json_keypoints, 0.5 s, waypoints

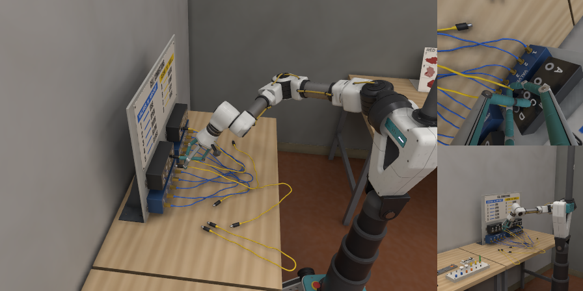R 696 -248 148, 50 -4 -86, 86 -7 50, 24, tips 0 41 169, 7 2 198, -7 2 198. Base. Camera 663 789 1052, -7 -79 -61, -100 7 3
{"arm": {"points": [636.2, -243.5, 251.7, 677.5, -246.6, 137.0, 715.1, -249.5, 158.9], "thumb": [0.0, 40.7, 169.4], "index": [6.9, 2.1, 198.2], "middle": [-6.6, 1.7, 198.1]}, "base": [0.0, 0.0, 0.000]}

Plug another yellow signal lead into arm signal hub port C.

{"arm": {"points": [654.8, -243.9, 256.3, 687.7, -247.7, 136.7, 741.5, -253.9, 168.2], "thumb": [0.0, 41.2, 169.7], "index": [-21.8, -0.1, 186.1], "middle": [21.4, -2.0, 186.1]}, "base": [-0.1, 0.6, 0.000]}
